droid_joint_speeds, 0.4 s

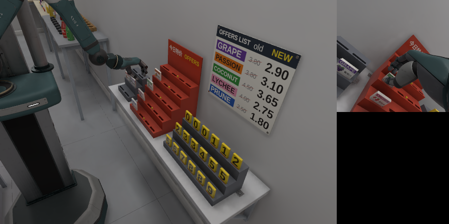R joints -88 32 125 -39 -1, 62 576 183, 2 42 -91, 2 91 42, 20, tips 15 29 124, 24 64 125, 7 65 125. Torso joints 665. Base. Camera 968 176 688, -68 43 -60, 52 85 2

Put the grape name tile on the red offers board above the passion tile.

[-0.05, 0.17, 0.11, -0.30, 0.01, 0.79, 0.000, 0.000, 0.000, 0.000, 0.000, 0.000, 0.000, 0.000, 0.000, 0.000, 0.000, 0.000, 0.000]
